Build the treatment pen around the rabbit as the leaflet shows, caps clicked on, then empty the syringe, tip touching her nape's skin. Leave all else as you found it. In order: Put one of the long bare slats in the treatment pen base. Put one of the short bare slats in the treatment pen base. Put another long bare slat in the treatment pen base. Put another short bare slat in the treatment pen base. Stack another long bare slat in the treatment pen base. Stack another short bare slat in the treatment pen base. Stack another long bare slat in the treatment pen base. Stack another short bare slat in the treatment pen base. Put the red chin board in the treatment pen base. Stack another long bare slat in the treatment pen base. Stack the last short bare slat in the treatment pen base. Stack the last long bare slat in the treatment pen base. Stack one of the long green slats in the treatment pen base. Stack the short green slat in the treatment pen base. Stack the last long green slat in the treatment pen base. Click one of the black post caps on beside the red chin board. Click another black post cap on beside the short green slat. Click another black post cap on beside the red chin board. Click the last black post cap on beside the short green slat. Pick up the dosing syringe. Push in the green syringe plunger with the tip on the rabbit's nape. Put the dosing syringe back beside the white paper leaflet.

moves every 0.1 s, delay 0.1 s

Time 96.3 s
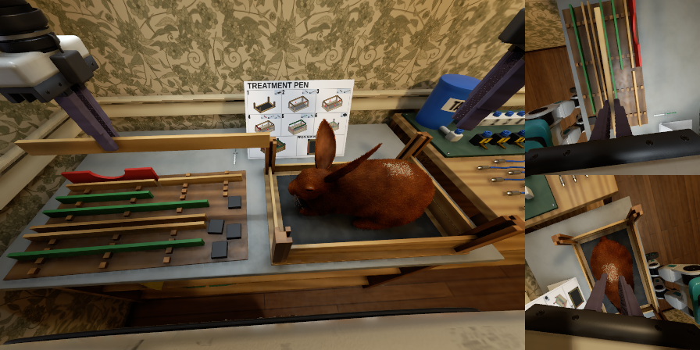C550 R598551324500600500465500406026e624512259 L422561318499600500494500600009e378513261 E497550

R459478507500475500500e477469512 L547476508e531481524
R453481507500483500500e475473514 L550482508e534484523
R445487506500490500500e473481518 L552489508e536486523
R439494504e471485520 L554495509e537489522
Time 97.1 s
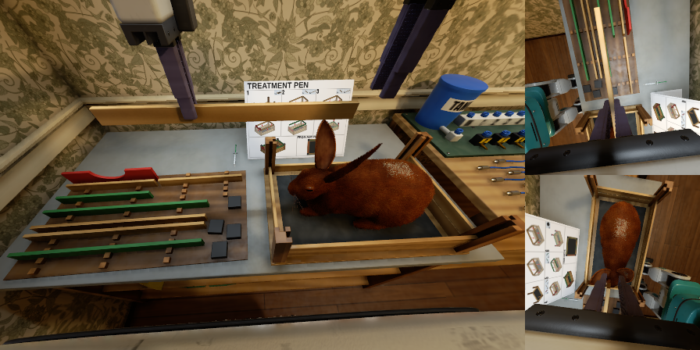C550 R555539328501600500505499400026e599494276 L464548324499600500494500600009e410500280 E497550

R441501502e461493516 L539500506e534498509
R452505501e468497512 L526500504
R465512501e479501509 L514500502
R476520500e490505507
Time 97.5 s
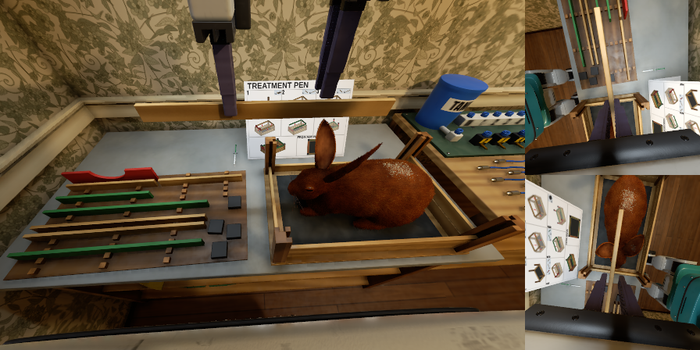C550 R526540329501600499505499400026e581490283 L484548327499600500494500600009e425499285 E497550

R484524500e496507506
R489522500
R493514500
R497506500 L500499500
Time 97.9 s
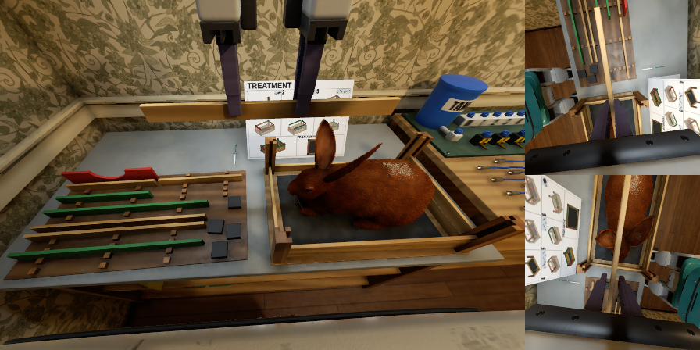C550 R518549329501600500505500400026e577493286 L485548327500600500494500600009e426499285 E497550

hold
R500500500
hold
R500500500500500501474
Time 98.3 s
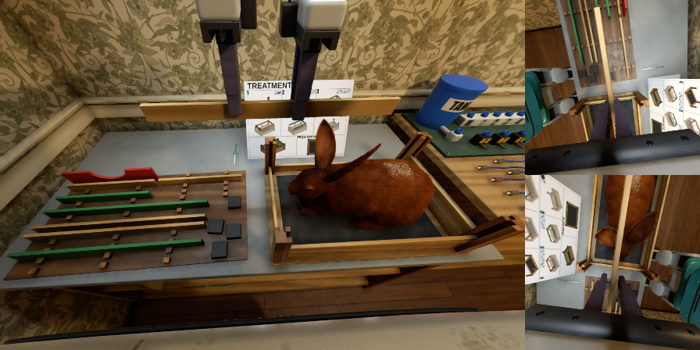C550 R517551329500600500505500400026e577494287 L485548328500600500494500600009e426499285 E497550

hold
hold
hold
hold
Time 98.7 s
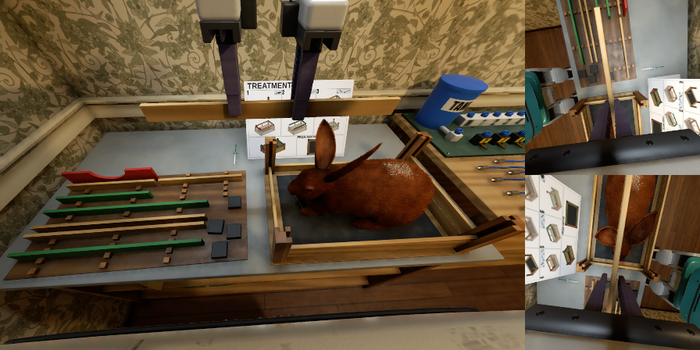C550 R517551329500600500505500400014e578494287 L485548328500600500494500600009e426499285 E497550

L500500500
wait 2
L500500500500501500510
L500500500500501500506
L500500500500500500500
